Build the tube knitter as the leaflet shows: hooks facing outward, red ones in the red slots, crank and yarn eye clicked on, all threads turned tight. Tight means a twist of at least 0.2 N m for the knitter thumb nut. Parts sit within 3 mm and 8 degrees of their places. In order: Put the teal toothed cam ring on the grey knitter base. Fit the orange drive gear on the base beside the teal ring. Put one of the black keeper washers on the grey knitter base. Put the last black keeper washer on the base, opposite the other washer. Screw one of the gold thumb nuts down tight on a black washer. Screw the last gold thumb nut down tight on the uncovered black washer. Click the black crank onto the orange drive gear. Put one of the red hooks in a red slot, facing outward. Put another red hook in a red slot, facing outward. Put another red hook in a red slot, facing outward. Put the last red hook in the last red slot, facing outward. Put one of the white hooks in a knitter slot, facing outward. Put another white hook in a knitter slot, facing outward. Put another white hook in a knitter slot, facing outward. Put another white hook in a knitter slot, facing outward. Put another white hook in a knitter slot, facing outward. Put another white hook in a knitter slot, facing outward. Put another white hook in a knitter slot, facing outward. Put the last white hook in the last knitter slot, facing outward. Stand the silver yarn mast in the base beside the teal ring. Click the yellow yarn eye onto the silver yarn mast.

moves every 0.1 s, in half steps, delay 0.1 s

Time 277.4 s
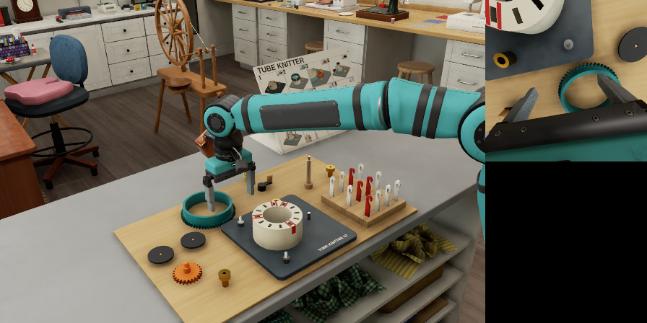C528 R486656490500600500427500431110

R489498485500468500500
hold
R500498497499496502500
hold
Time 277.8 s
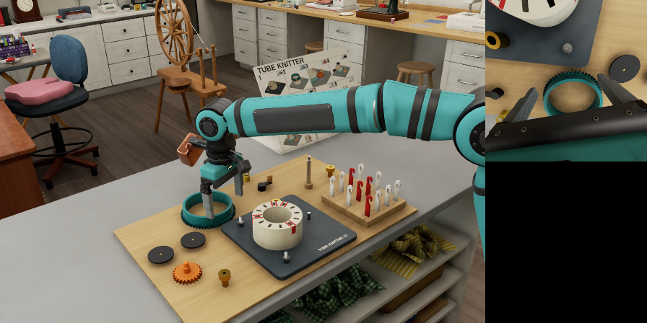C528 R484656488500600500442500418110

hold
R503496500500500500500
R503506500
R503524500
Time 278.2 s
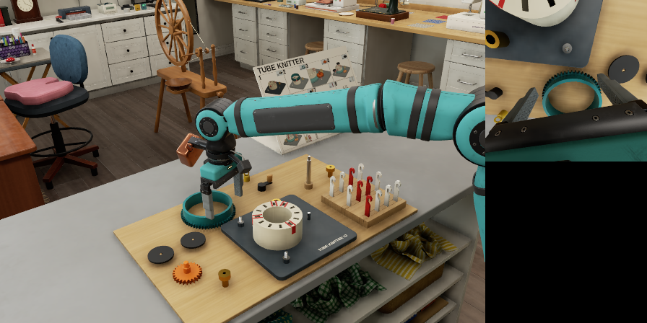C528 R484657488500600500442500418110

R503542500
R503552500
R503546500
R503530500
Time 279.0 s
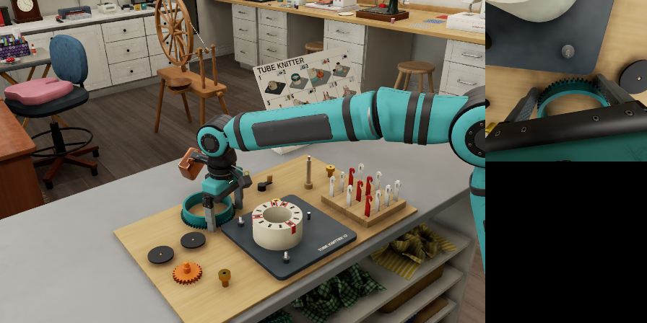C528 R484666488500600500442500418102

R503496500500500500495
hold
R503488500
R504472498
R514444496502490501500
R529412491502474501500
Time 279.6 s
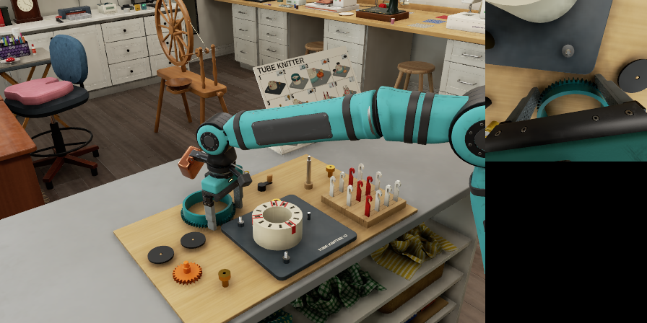C528 R485661488500600500445500417101

R556396485502450501500
R588398476500422500500
R614414470499398502500
R629434464499382502500
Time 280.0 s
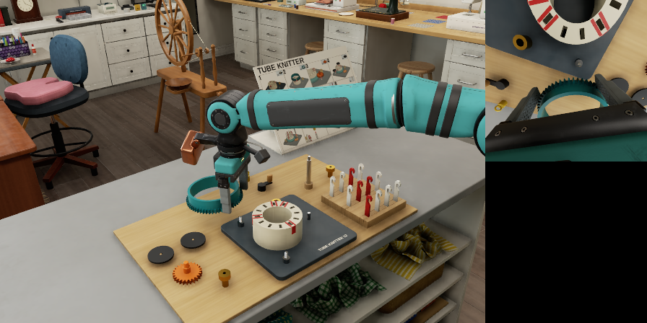C528 R499646484500600500486500401101

R627452467500382500500
R611468470500394500500
R591482478500410500500
R571492482498422499500
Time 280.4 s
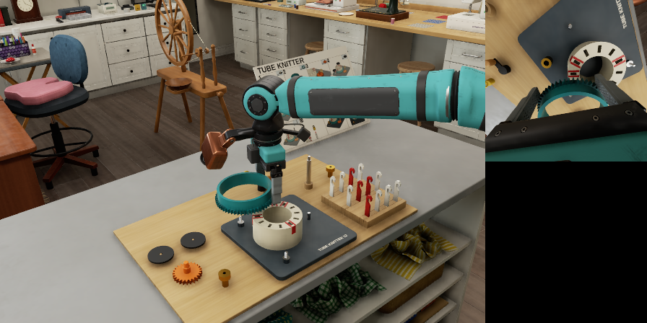C528 R516641479499600500545501411101

R557504486498430499500
R546514487500434500500
R535520491500442500500
R522524493500454500500
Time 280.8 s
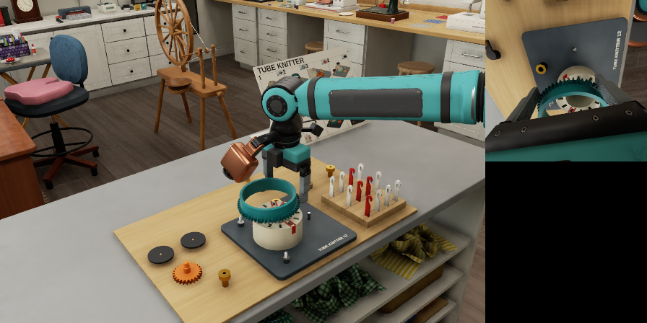C528 R523644477500600500574500433101

R511518496500468500500
R506512500
hold
R503498500
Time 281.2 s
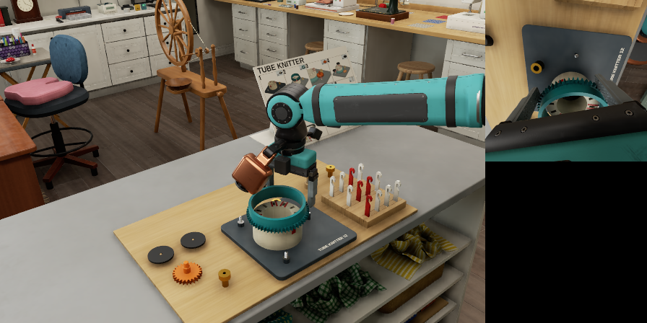C528 R524646477500600500581500441101

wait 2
R501504498
R500512497500502500500
R500530497
R501548498
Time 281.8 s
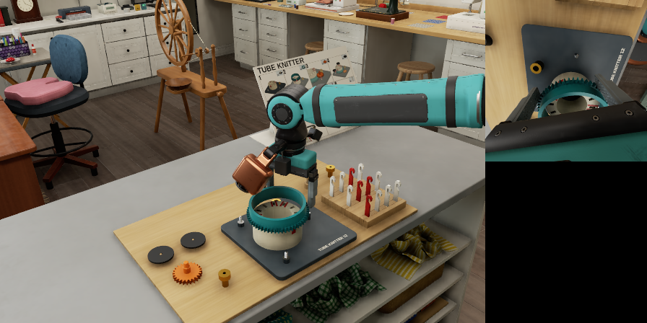C528 R524648477500600500580500441101

R501560498
R503564500
R501556498
R500544497
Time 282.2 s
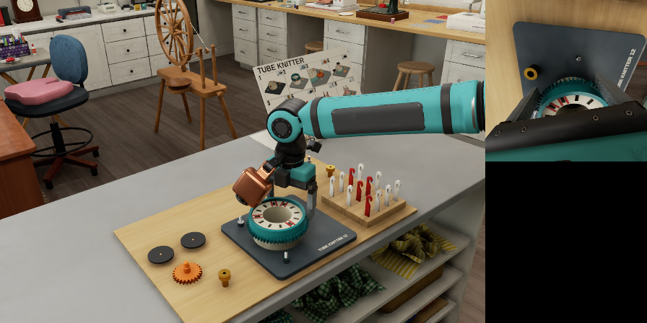C528 R524657477500600500580500440101

R503524497
hold
hold
R501498498
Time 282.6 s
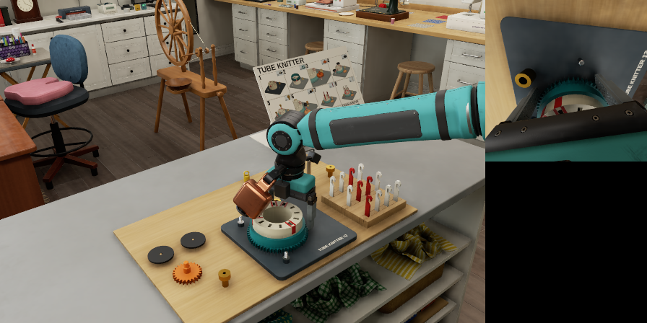C528 R524662477500600500580500440101

hold
hold
R501498498500500500510
hold
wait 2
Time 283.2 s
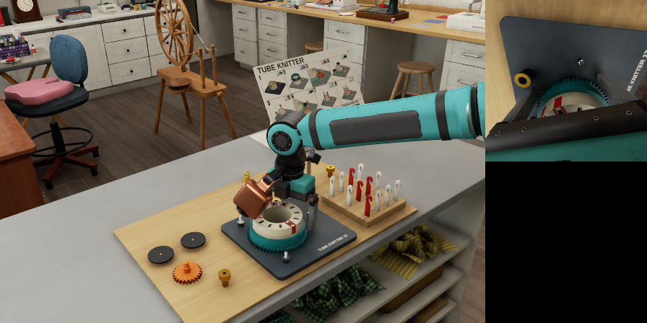C528 R524662477500600500580500440110

R503488500
R503472500
R503444500
R501410498
R498396496
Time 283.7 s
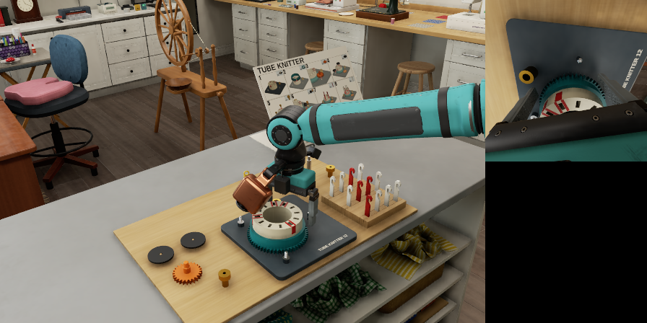C528 R524652477500600500580500440110

R489400491500498500500
R467428477500494500500
R439462460500490500500
R411492441500486500495
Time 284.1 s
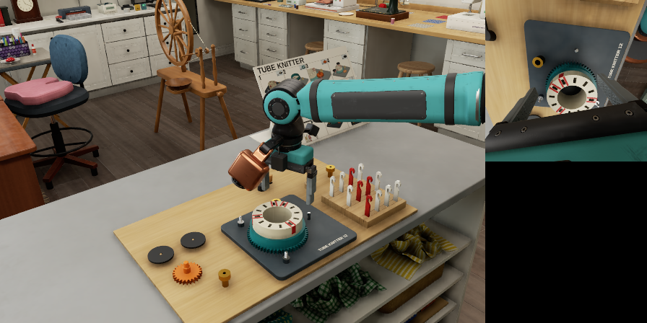C528 R517641473500600500582500443110

R392510427500484500500
R381518417500482500500
R376522413500480500495
R374522414499480502500
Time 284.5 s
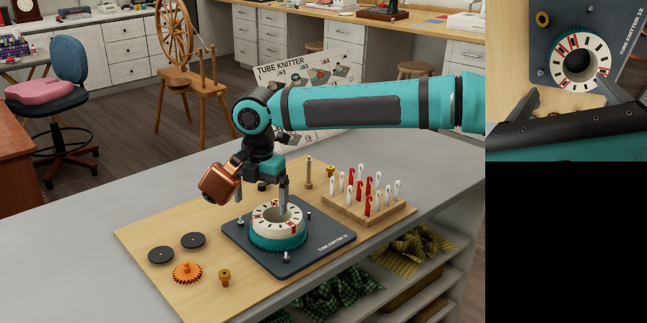C528 R500644461501600501587500451100

R374522414499480502495
R374520414499480502500
R375520415499480502495
R386524421499482502500
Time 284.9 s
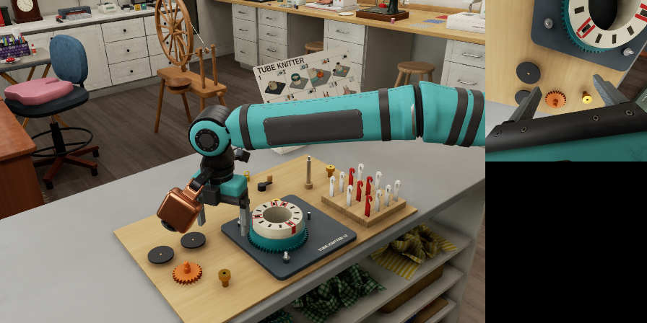C528 R477648446501600500593500462090

R402530433499486502495
R429534451499490502500
R458534469499494502495
R482526484
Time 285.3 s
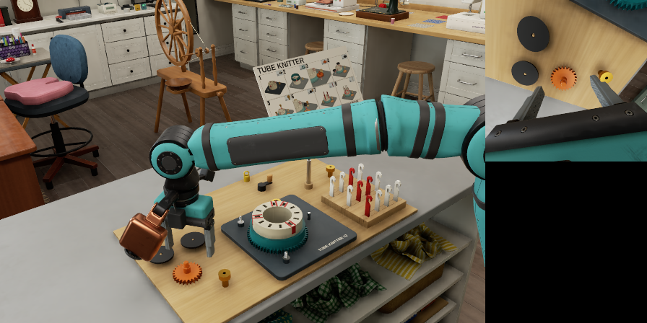C528 R465653438501600500595500467080

R497514495499498502495
hold
R502500501500500500495
hold
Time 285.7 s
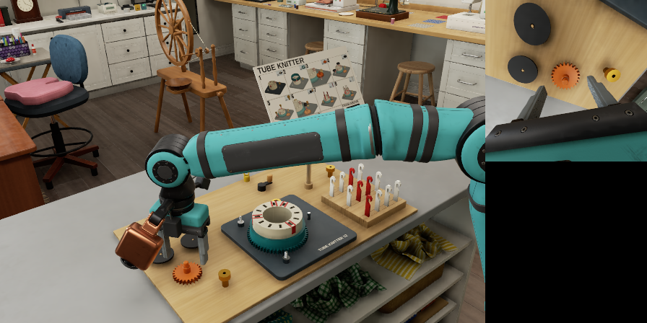C528 R464656437500600500595500468070

R503498500500500500495
R503496500
R503496500502500501495
R503496500
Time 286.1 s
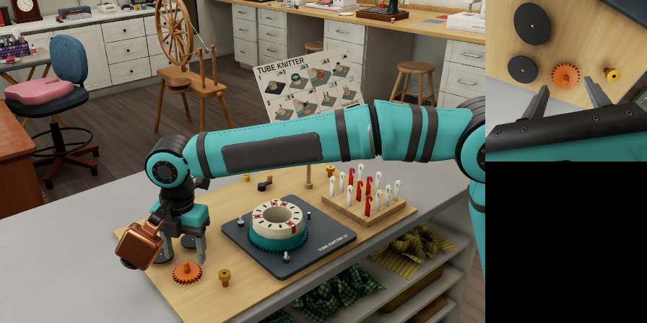C528 R464656438500600500595500468060

R503496500500500500495
hold
R503496500500500500495
hold
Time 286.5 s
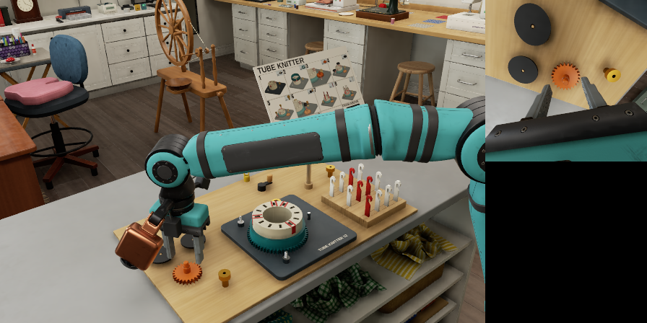C528 R464656438500600500595500468050

R503498500500500500495
hold
R503498500500500500495
hold
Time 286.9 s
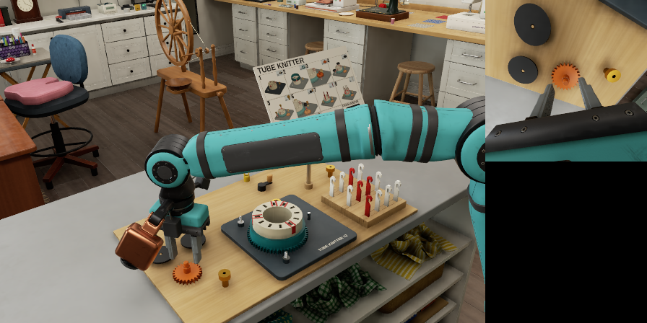C528 R464656438500600500595500468040

R501504498
R503518500
R502532501
R503540500
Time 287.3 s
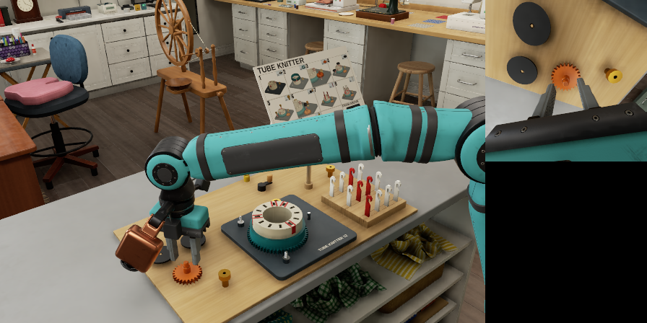C528 R464658438500600500595500468040

R503534500499500502497
R503522500499500502497
R503510500500500500494
hold
